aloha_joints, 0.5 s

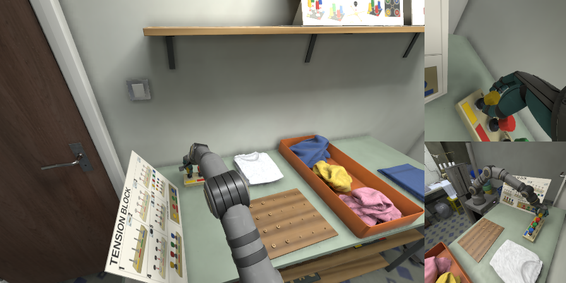R joints -11 46 -12 70 27 27 -27, 672 72 885, 5 0 -100, 97 22 4, 29, tips 13 18 105, 21 60 106, 5 60 105. Torso joints 490. Base. Camera 26 135 1481, 80 -22 -56, -27 -96 0
[-0.200, 0.802, -0.207, 1.220, 0.477, 0.478, -0.471, 0.36, 0.013, 0.018, 0.105, 0.021, 0.060, 0.106, 0.005, 0.060, 0.105, 0.490, 0.000, 0.000, 0.000]

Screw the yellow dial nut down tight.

[0.130, 1.054, 0.190, 0.755, 0.501, 0.967, -1.181, 0.36, 0.013, 0.019, 0.105, 0.021, 0.060, 0.106, 0.005, 0.060, 0.105, 0.490, 0.000, 0.000, 0.000]
